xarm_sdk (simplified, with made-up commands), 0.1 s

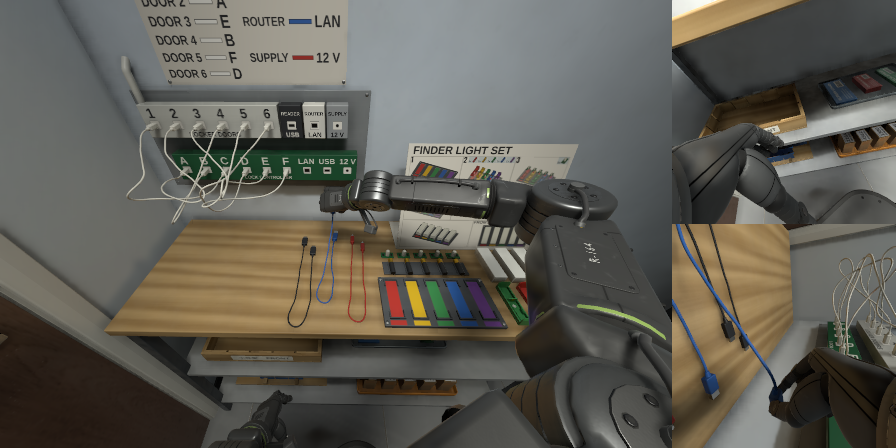R 611 -241 939, 64 -30 -71, 43 91 0, 4, tips 13 28 104, 14 50 105, 6 38 52, -8 35 47, -18 35 43. L 265 17 661, -23 -32 -92, -97 13 20, 81, tips 13 10 103, 18 -89 104, 3 -90 105, -11 -90 102, -24 -88 86. Base. Head -24 40. Camera 130 -36 1326, 70 -31 -64, -41 -91 0
right.set_servo_cartesian([611.0, -241.4, 939.1, -180.0, 45.1, 154.9])
right.set_gripper_position(40)
right.move_thumb(12.8, 27.7, 104.2)
right.move_index(13.5, 50.4, 105.1)
right.move_middle(5.6, 37.7, 52.4)
right.move_ring(-8.0, 35.4, 47.2)
right.move_little(-18.2, 35.0, 42.8)
left.set_servo_cartesian([264.9, 16.5, 661.1, 167.6, -19.9, -93.4])
left.set_gripper_position(850)
left.move_thumb(12.7, 10.3, 103.3)
left.move_index(17.7, -89.0, 104.3)
left.move_middle(3.3, -89.5, 105.3)
left.move_ring(-10.5, -90.1, 102.1)
left.move_little(-23.7, -87.9, 85.7)
base.move(0.0, 0.0, 0.0)
head.move(-24.1, 40.0)

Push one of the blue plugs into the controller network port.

right.set_servo_cartesian([616.0, -241.0, 1003.2, -179.9, 45.0, 154.9])
right.set_gripper_position(0)
right.move_thumb(13.7, 37.5, 100.6)
right.move_index(14.9, 40.8, 101.7)
right.move_middle(5.6, 37.8, 52.3)
right.move_ring(-8.1, 35.1, 47.5)
right.move_little(-17.9, 34.6, 43.5)
left.set_servo_cartesian([264.7, 16.5, 661.1, 167.6, -20.0, -93.4])
base.move(0.0, 0.1, 0.0)
head.move(-24.0, 40.0)
